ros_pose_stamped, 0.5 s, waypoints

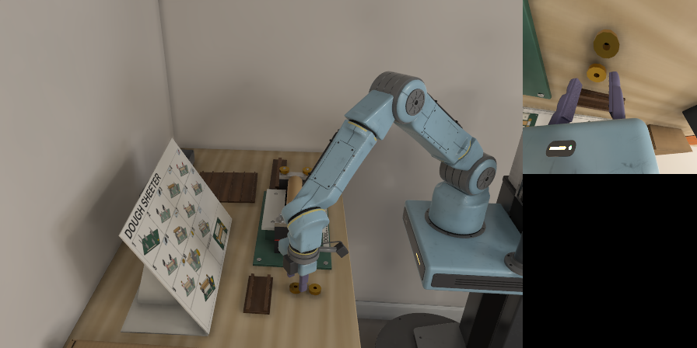R 504 343 37, 0 -1 -100, -53 85 -1, 43. Base. Camera 521 1126 783, 8 -86 -50, -100 -9 -1
pose: {position: {x: 0.5037, y: 0.3433, z: 0.0369}, orientation: {x: 0.278, y: -0.960, z: 0.006, w: 0.000}}
gripper: {position: 0.0432}
base: {forward: 0.0000, left: 0.0000, turn_left: 0.000}

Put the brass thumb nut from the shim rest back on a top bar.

pose: {position: {x: 0.5078, y: 0.3416, z: 0.0157}, orientation: {x: 0.275, y: -0.961, z: 0.006, w: 0.000}}
